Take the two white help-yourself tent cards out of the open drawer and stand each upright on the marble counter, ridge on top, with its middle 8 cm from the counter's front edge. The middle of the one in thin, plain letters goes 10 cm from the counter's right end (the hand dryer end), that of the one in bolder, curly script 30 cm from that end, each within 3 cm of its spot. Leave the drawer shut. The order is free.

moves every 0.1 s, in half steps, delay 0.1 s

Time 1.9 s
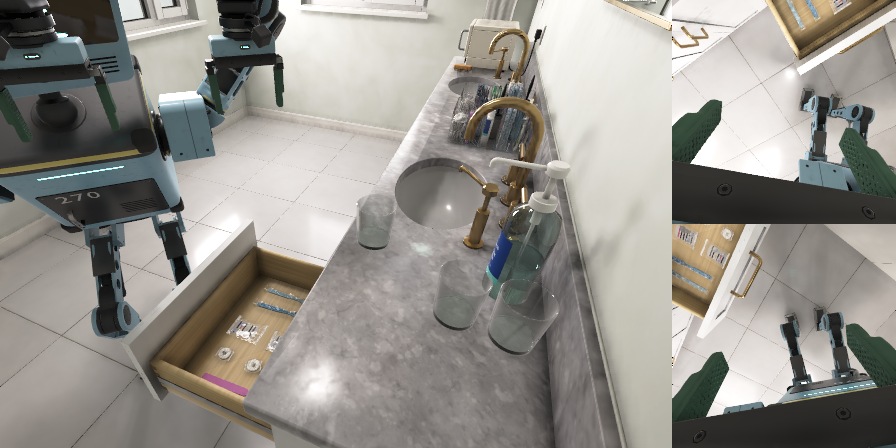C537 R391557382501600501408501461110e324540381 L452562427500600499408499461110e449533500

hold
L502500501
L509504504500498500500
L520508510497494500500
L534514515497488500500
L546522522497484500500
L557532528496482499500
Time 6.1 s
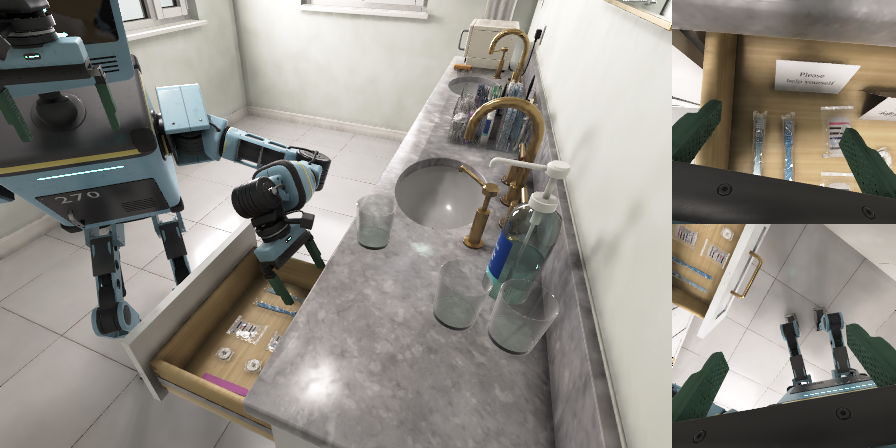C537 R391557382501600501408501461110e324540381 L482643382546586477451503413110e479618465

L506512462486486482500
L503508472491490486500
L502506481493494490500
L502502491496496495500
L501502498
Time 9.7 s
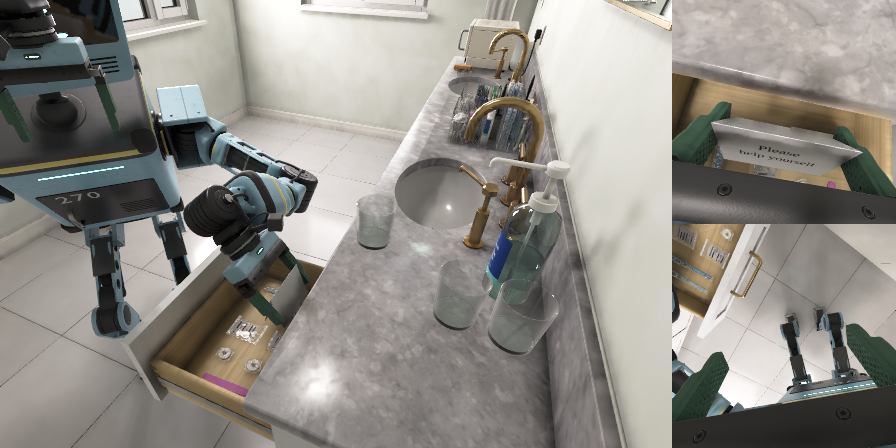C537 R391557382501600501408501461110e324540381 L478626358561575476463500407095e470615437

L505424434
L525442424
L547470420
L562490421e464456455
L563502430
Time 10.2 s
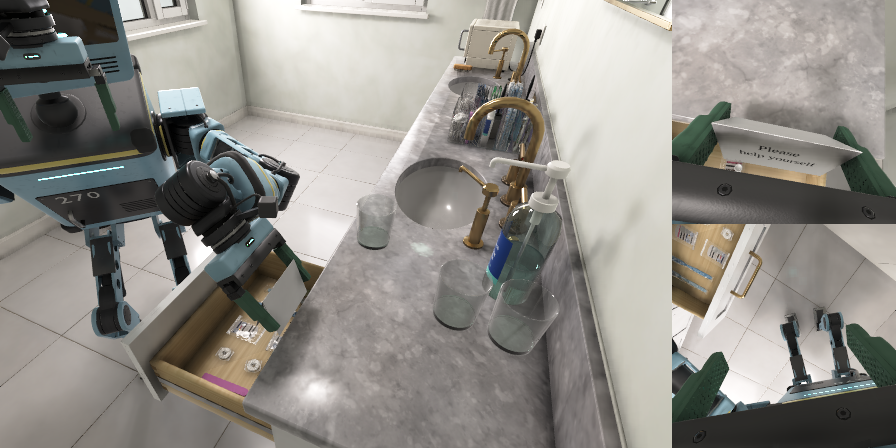C537 R391557382501600501408501461110e324540381 L484608337560576476463500407095e458599417

L557504438500502497500
L549510444
L541522456
L528534469
L516536482
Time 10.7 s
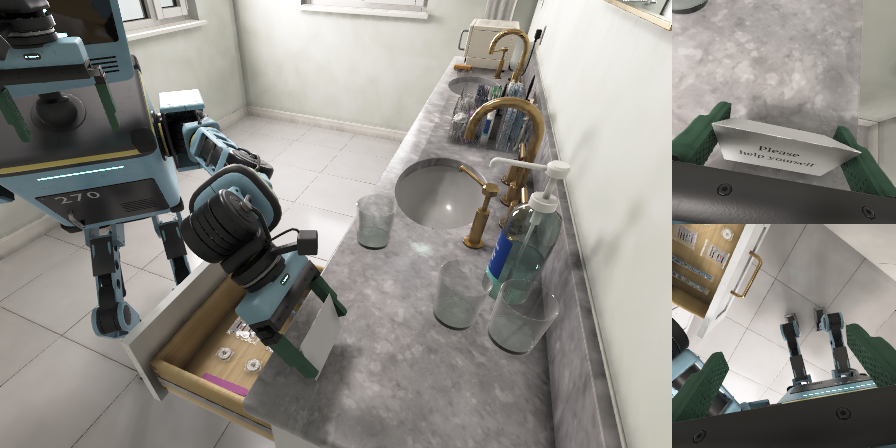C537 R391557382501600501408501461110e324540381 L496610324561576476463501407095e448592409

L506528492
hold
L500504500
hold
hold
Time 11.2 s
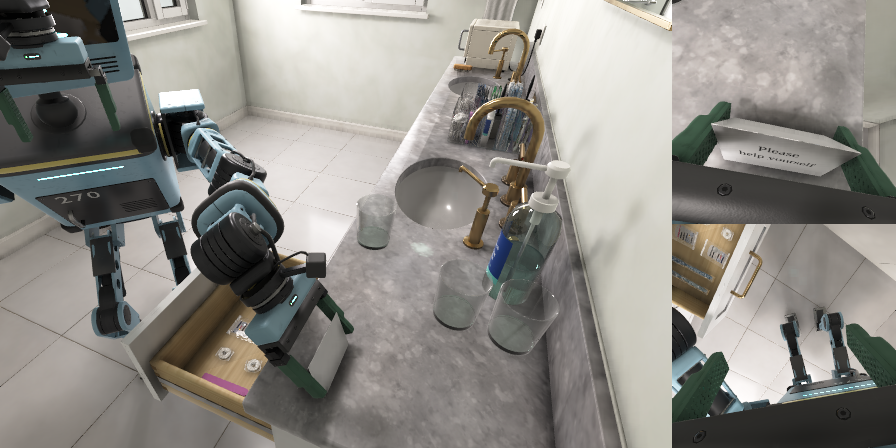C537 R391557382501600501408501461110e324540381 L498616321561575476462500407095e446593407

hold
hold
Le504488501
hold
Le506482505
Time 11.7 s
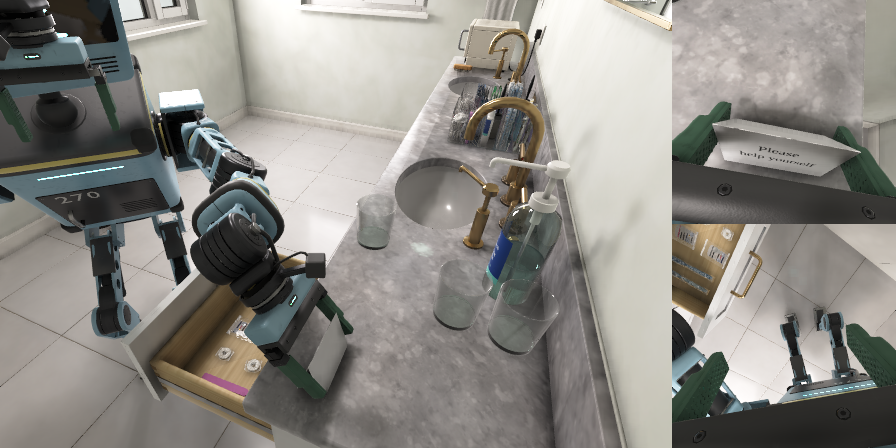C537 R391557382501600501408501461110e324540381 L498616321561575476463500407095e447593407

Le506478505
hold
Le505482504
L502502501
Le503480502
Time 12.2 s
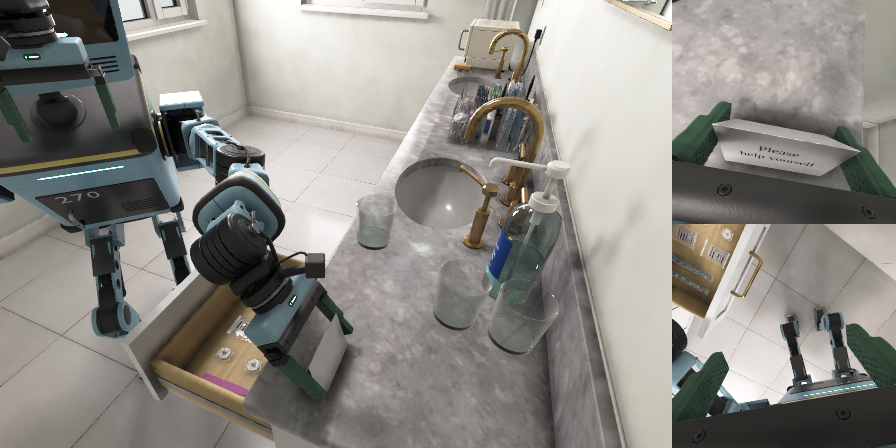C537 R391557382501600501408501461110e324540380 L498616321561575476463500407095e448588409

Le499476502
hold
Le498488499
hold
hold
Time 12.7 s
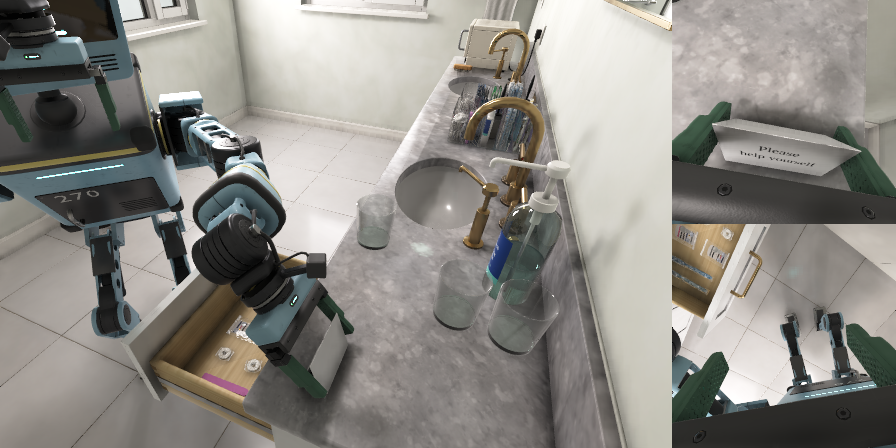C537 R391557382501600501408501461110e324539380 L498616321561575476463500407095e448584409

hold
L500500500500500500516
hold
hold
hold
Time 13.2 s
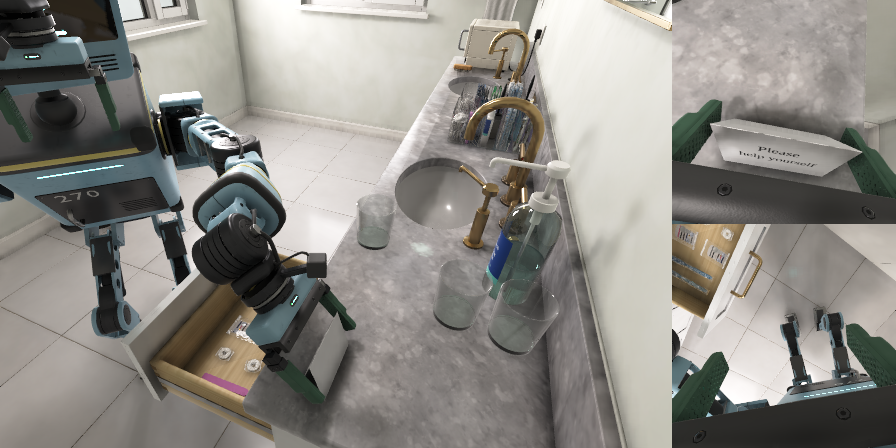C537 R391557382501600501408501461110e324539380 L498616321561575476463500407110e448583409

L496498502
L484492505
L468484513
L450476523
L433474532502500504500e532476531
Re500502503 L420484543504500511500e529476532
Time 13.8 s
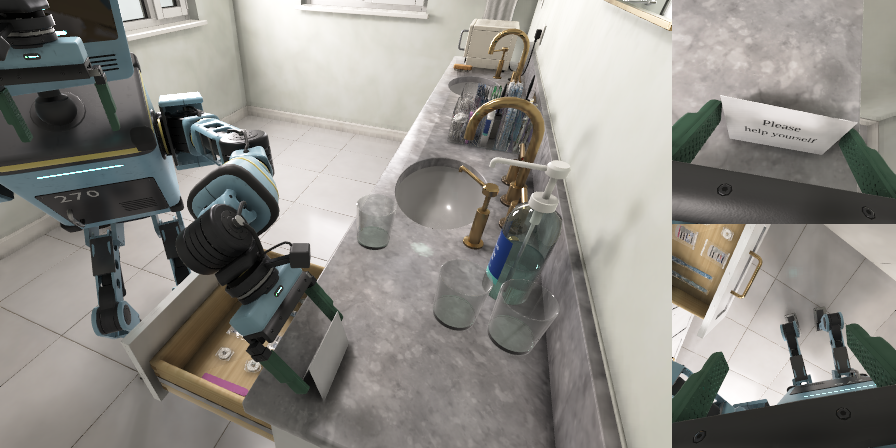C537 R391557382501600501408501461110e324539380 L491613324561575475463500407110e453581414

L413502552508498519500e528488533
L413516560510498523500e526494529
L420530557510500523500
L438558546508500519500
L460584533505500514500
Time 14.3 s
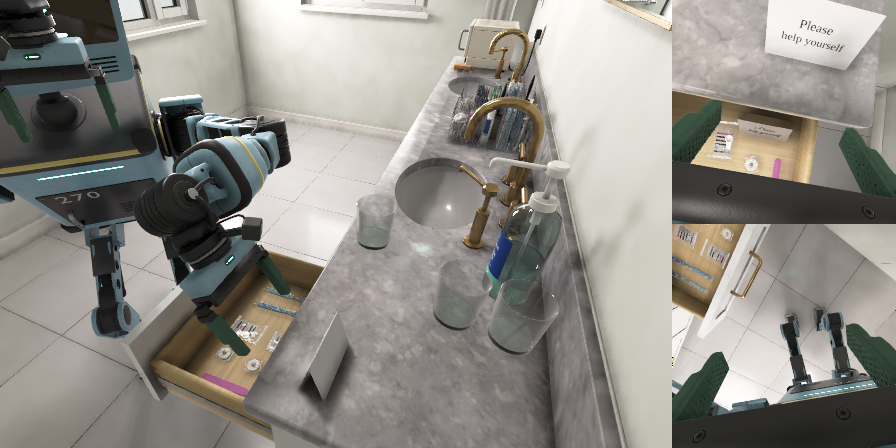C537 R391557382501600501408501461110e324540381 L469614337549585480462500407110e460579422

L486600519504500508500
L501598508e512544507
L505590504e508538503
L508572503e506530505
L506552502
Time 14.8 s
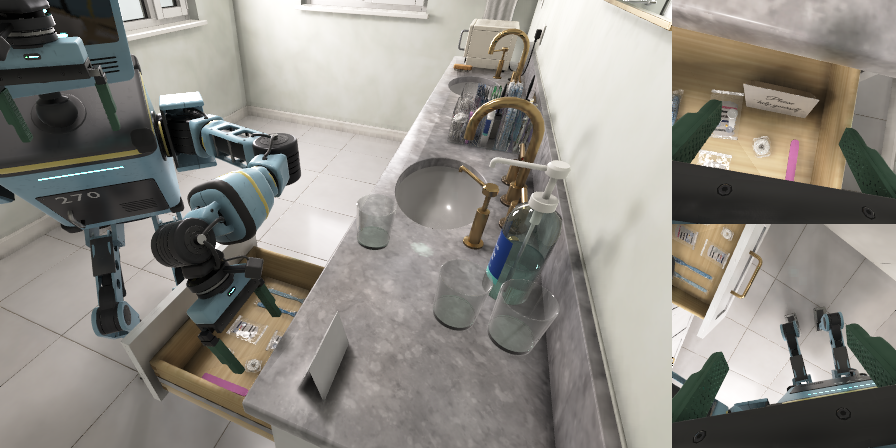C537 R391557382501600501408501461110e324540381 L465640343544588483463501407110e465591425

L503532502
L500516500
hold
hold
L510512497
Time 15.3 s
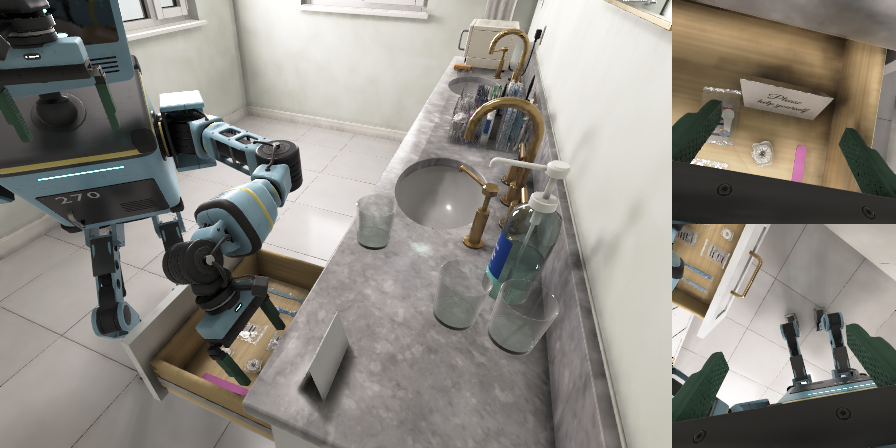C537 R391557382501600501408501461110e324540381 L465646343544588483463501407110e465594425

L519528494499498502500
L527546490499496502500
L532554487
L534556485
L534552488
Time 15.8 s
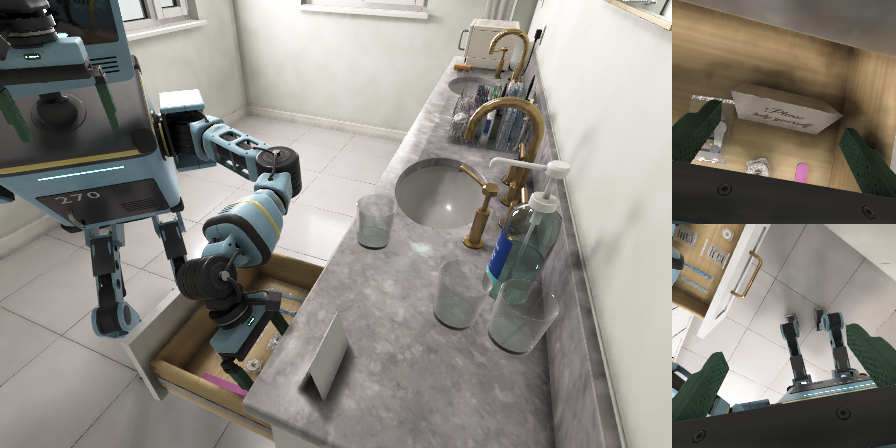C537 R391557382501600501408501461110e324540381 L471654341543589483464500407110e465598424

L527542490e493514492
L519528492498500499500
L509514494
hold
hold
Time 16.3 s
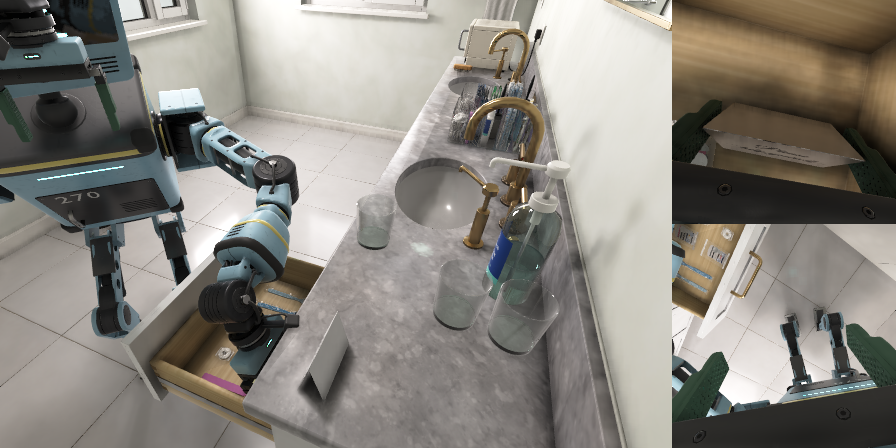C537 R391557382501600501408501461110e324540381 L477664338544588483465499406110e463602423

L499498502500500500484
hold
L500500500
hold
hold
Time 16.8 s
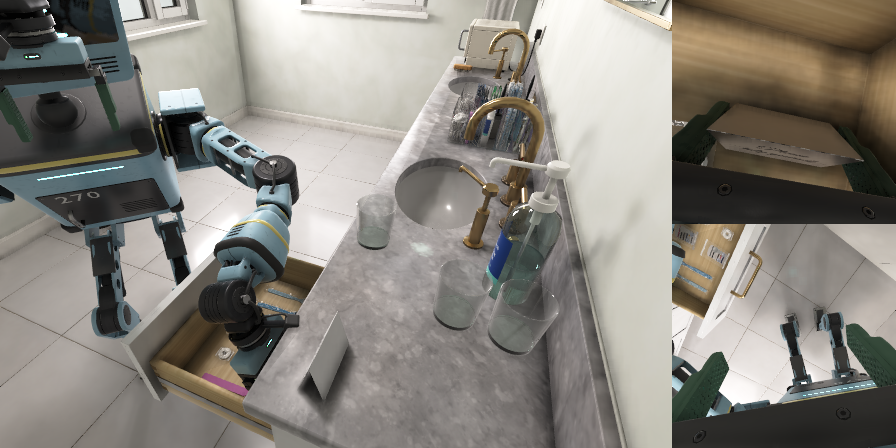C537 R391557382501600501408501461110e324540381 L477664338544588483465499406097e463602423

hold
L495486504
L490468507
L485446514
L482432524500502500500
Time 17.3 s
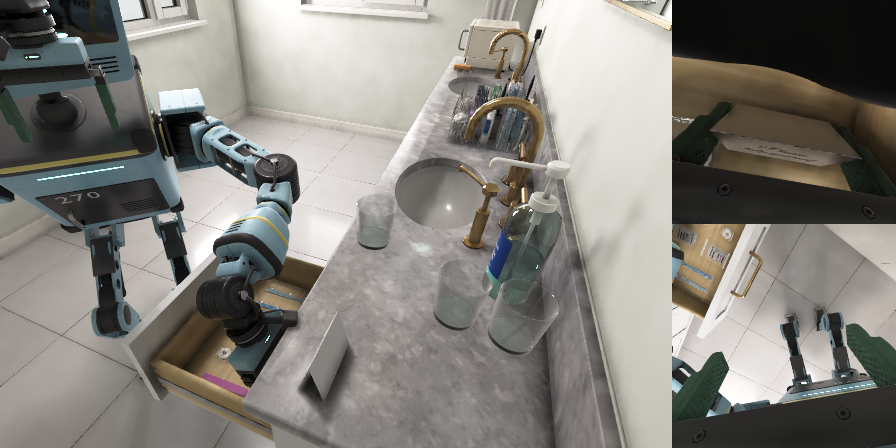C537 R391557382501600501408501461110e324540381 L476661339544588483465499406095e464601423

L486418535
L493412540503502500500e522452531
L503410542
L509408544
L516410545
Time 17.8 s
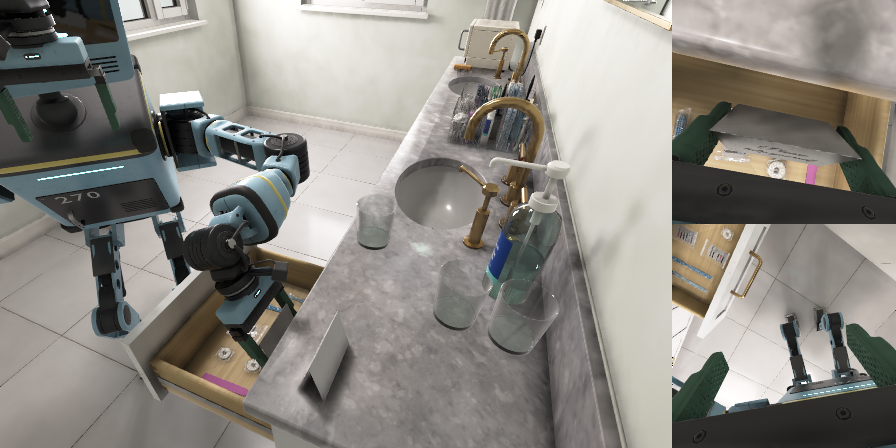C537 R391557382501600501408501461110e324539381 L473639348544588482463500407095e470591431

L521410546
L525412544e516462539
L532416541e511462538
L552432537e511472536
L576454529e510484533
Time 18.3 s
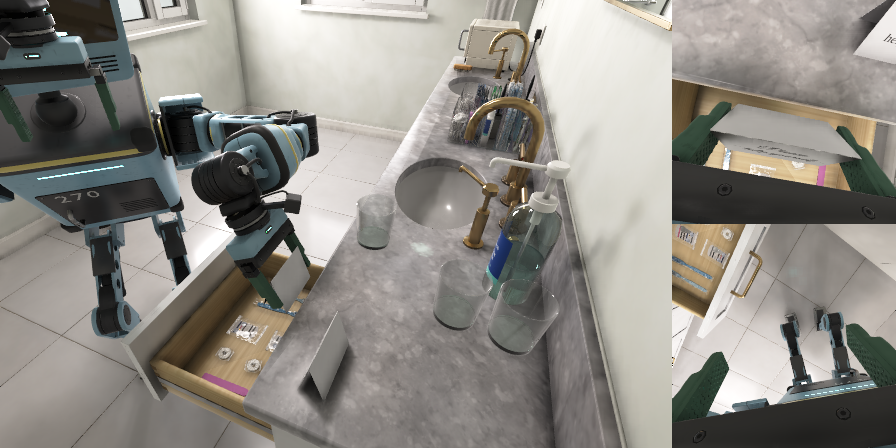C537 R391557382501600501408501461110e324539381 L479615360544588482462500407095e474581442

L593476520
L599494512
L600504507
L592508504
L570520503
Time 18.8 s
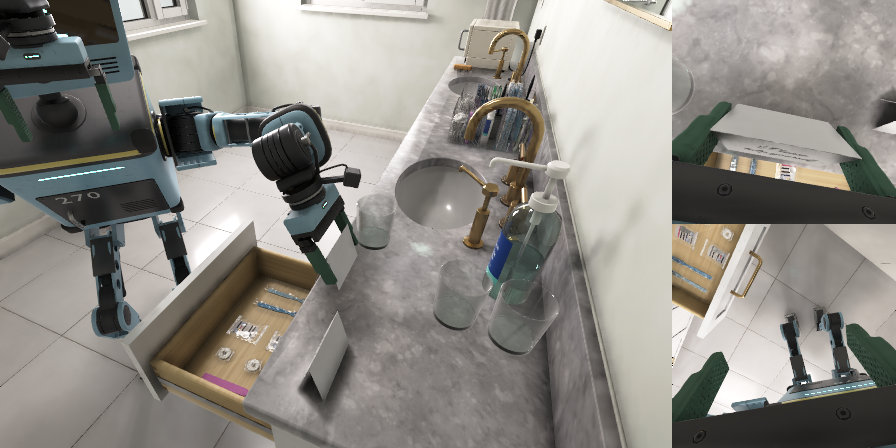C537 R391557382501600501408501461110e324540381 L503609365543588483463500407095e477580448

L548532503
L523532502
L506526502500500500500
L500514500
L500506500
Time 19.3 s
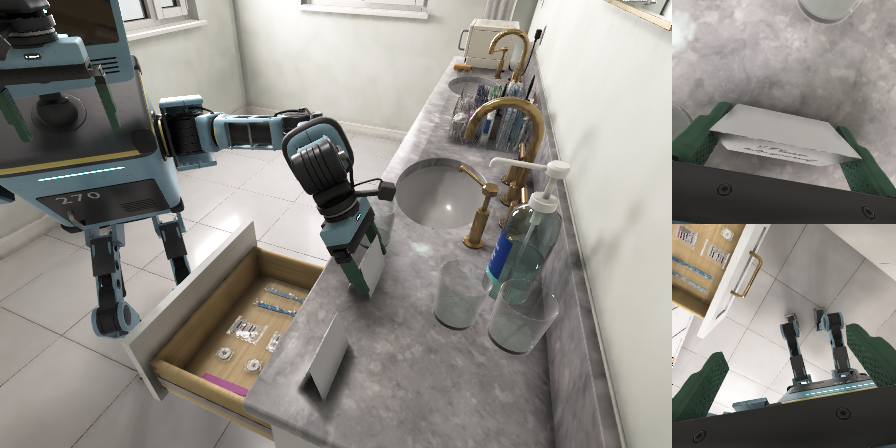C537 R391557382501600501408501461110e324540381 L514616366543588483463500407095e478584449

hold
hold
L500500500500500500516
hold
hold
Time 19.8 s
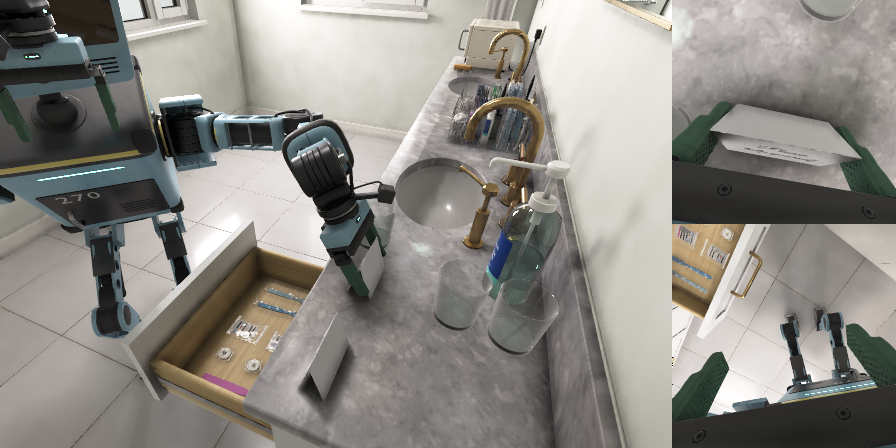C537 R391557382501600501408501461110e324540381 L514616366544588482463500407100e478584449

hold
L497498500
L484492505e500490510
L468484513
L446476522
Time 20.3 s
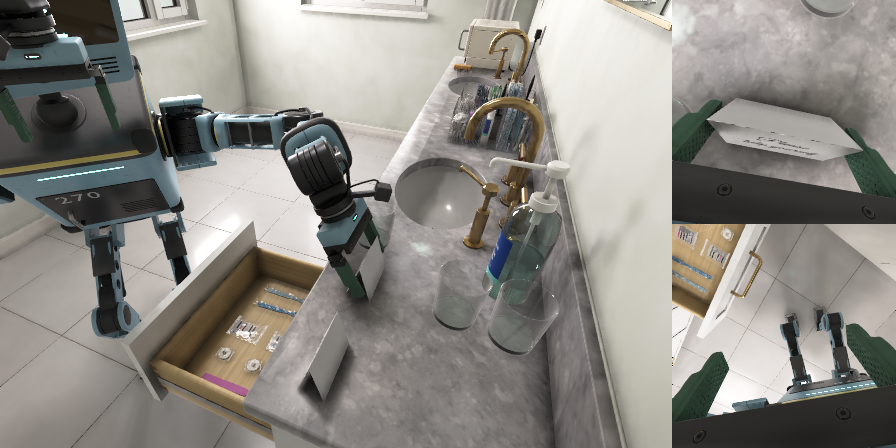C537 R391557382501600501408501461110e324540381 L512615367544588482463500407110e478583450

L427474530500500503500
L411484536504500508500
L400498540506498515500
L394508541507498518500e504498515
L394514541508500519500e502494514
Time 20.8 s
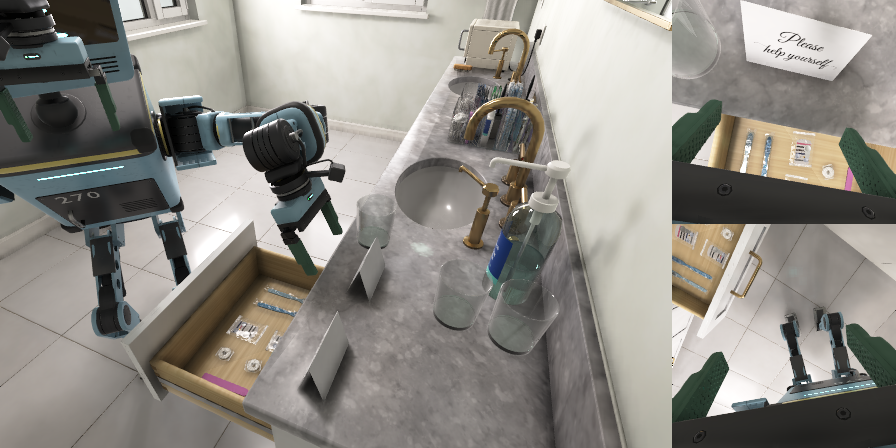C537 R391557382501600501408501461110e324540381 L490611376538591485463500407110e479582456

L393512540508500519500
L392512541508500519500
L392512541507500520500
L392514541507500520500
L392512541508500519500
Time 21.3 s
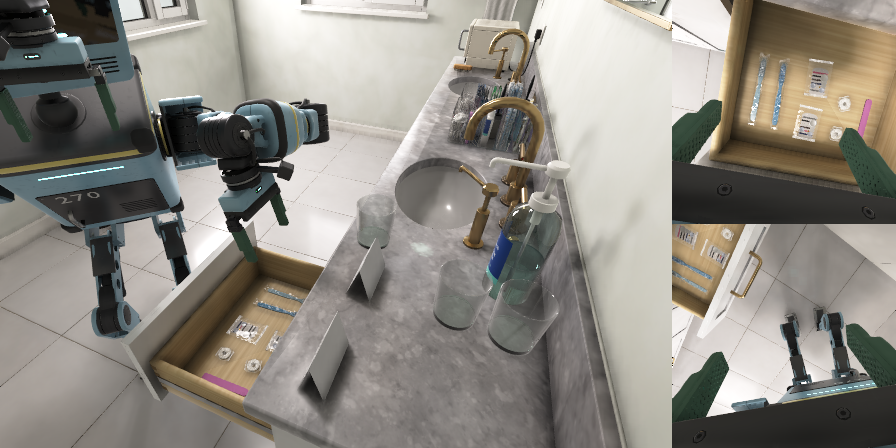C537 R391557382501600501408501461110e324540381 L461615386522597491463500407110e480582458

L392512541510500520500e497496488
L392510541509500522500e495492486
L396514539507500520500e493492482
L406532535507500518500
L422554527506500515500
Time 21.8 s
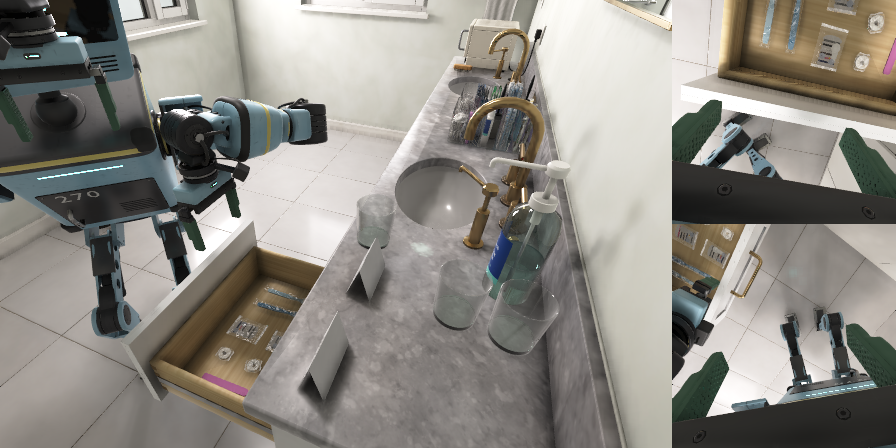C537 R391557383501600501408501461110e324539381 L433618397506600498463500407110e479581455

L454570515
L485574506502500504500
L499560502500500503500
L503542500
L501520498
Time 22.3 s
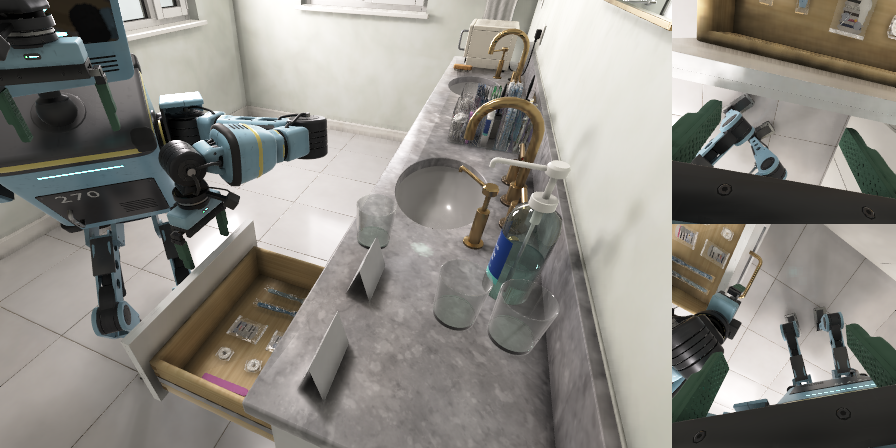C537 R391557382501600501408501461110e324539381 L425635400500600500463500407110e479588453

hold
hold
L515500494498500499500
L531500488498500496500
L542502484496500492500
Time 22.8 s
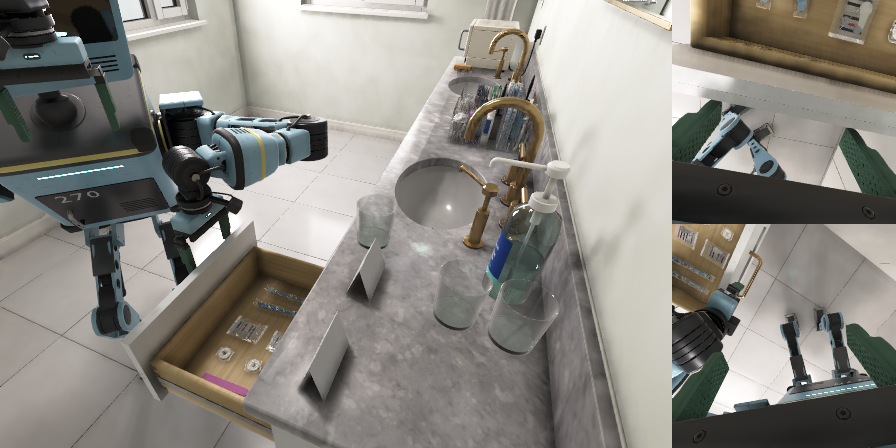C537 R391557382501600501408501461110e324539381 L427636399501600500463500407110e480589454

L552502481495500486500
L568504473493500480500
L580504467489500474500e503496512
L585504466489502472500e502492511
L585502466489502472500
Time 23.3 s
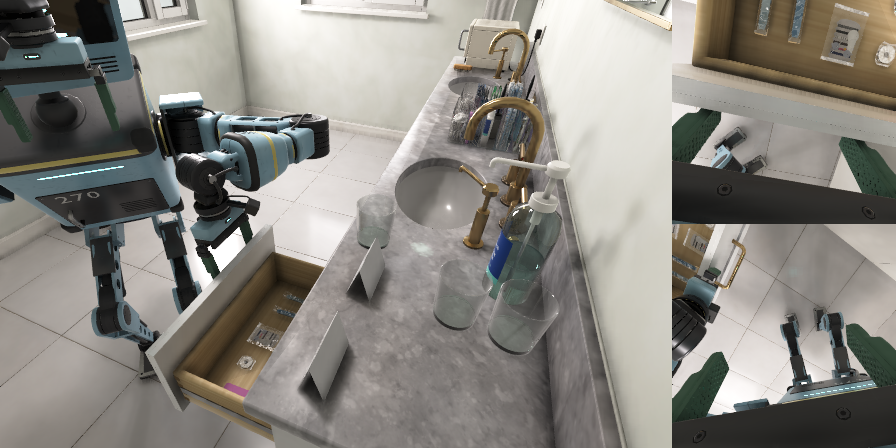C537 R391557382501600501408501461110e324540381 L444637393518598493463500407110e480589457

L586502465489500472500
L584502465489500472500
L584502465487500470500
L585500464486500472500
L585500464488500473500
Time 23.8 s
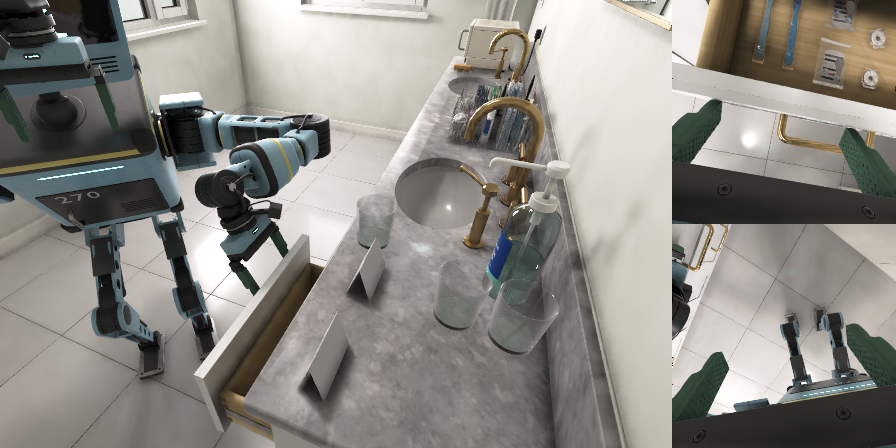C537 R391557382501600501408501461110e324539381 L467638384543589483463500407110e481590459

L584500465489500472500
L577500468490502473500e500502500
L570498470491502476500
L555498476492500484500
L542498481494500491500
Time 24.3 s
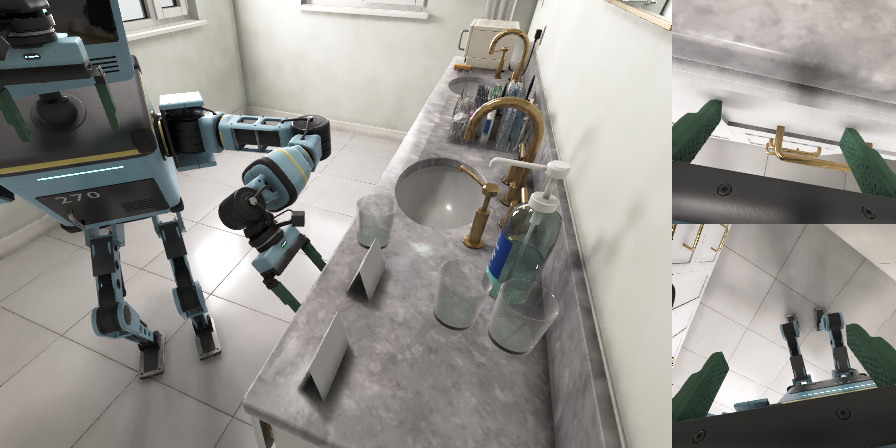C537 R391557382501600501408501461110e324540381 L488638375562574475462500407110e481592460

L530500487498500493500
L522502491
L514502495
L512502497498502499500
hold
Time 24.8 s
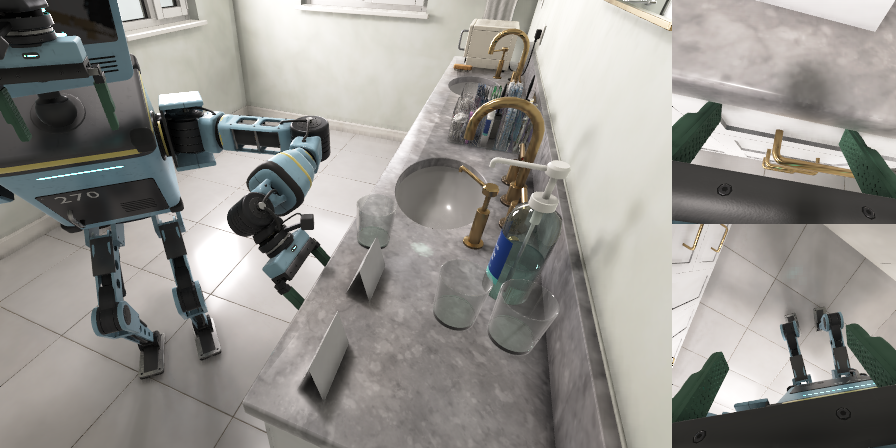C537 R391557383501600501408501461110e324540381 L493638373565572475463500407110e481593459

hold
L500496500
L488488506
L466480515
L449474522
